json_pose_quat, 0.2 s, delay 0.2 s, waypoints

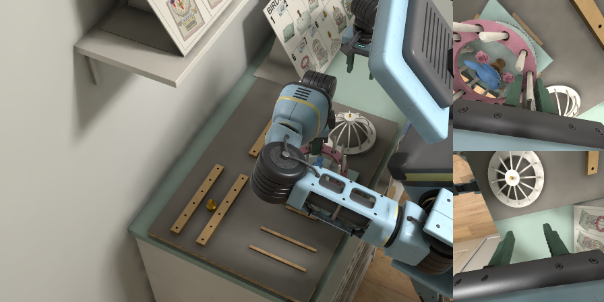R 416 -252 978, 0 0 -100, 100 1 0, 52. L 439 -11 913, 0 1 -100, 51 -86 -1, 22. Base. Camera 41 997 2196, 35 -53 -77, -87 -49 -6
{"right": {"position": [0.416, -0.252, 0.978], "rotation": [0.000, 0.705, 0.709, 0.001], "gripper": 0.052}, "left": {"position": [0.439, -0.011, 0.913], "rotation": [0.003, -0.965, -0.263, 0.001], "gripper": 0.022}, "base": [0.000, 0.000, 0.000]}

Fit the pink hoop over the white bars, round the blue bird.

{"right": {"position": [0.415, -0.252, 0.979], "rotation": [-0.001, 0.704, 0.710, -0.002]}, "left": {"gripper": 0.038}, "base": [-0.001, 0.000, 0.000]}
